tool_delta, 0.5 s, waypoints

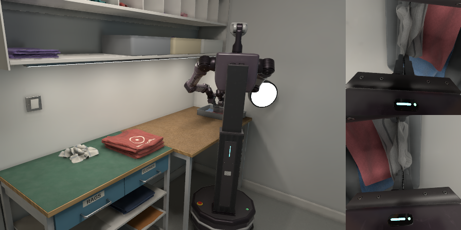R 538 601 2472, 41 72 56, 43 -70 58, 2. L 447 600 2541, 41 72 56, -43 69 -58, 3. Base. Camera 1517, 1 28 96, 100 -3 0

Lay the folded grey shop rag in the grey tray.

R501457507521499500498 L500543506479500501499 B500500500
